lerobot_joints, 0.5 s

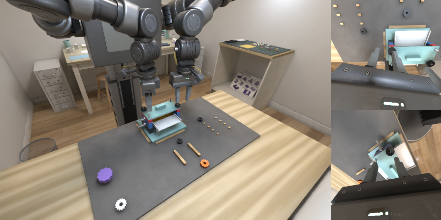R joints 107 4 -108 116 -68 8 130, 410 -39 150, 0 0 -100, -95 33 0, 47. L joints 114 12 -122 118 -56 9 1, 439 108 147, 0 0 -100, -20 -98 0, 36. Torso joints 770. Base. Camera 880 -238 497, -69 41 -59, 50 87 1
{"right_j1.pos": 106.8, "right_j2.pos": 4.4, "right_j3.pos": -107.6, "right_j4.pos": 116.1, "right_j5.pos": -68.1, "right_j6.pos": 8.2, "right_j7.pos": 129.7, "right_grip.pos": 42, "left_j1.pos": 114.2, "left_j2.pos": 11.6, "left_j3.pos": -121.7, "left_j4.pos": 118.4, "left_j5.pos": -56.1, "left_j6.pos": 9.0, "left_j7.pos": 1.1, "left_grip.pos": 32, "t1.pos": 769.9, "forward.pos": 0.0, "left.pos": 0.0, "turn_left.pos": 0.0}

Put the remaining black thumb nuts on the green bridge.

{"right_j1.pos": 108.7, "right_j2.pos": -0.5, "right_j3.pos": -112.7, "right_j4.pos": 101.5, "right_j5.pos": -64.2, "right_j6.pos": 14.1, "right_j7.pos": 78.2, "right_grip.pos": 42, "left_j1.pos": 113.2, "left_j2.pos": 15.7, "left_j3.pos": -121.0, "left_j4.pos": 118.7, "left_j5.pos": -58.5, "left_j6.pos": 8.5, "left_j7.pos": 37.5, "left_grip.pos": 32, "t1.pos": 769.3, "forward.pos": 0.0, "left.pos": 0.0, "turn_left.pos": 0.0}
